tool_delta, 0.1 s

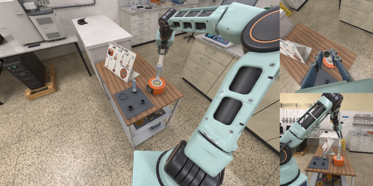R 159 375 698, 12 83 55, 98 1 -21, 28. Camera 765, 0 76 65, 100 0 0

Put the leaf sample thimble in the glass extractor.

R488500517500500500472
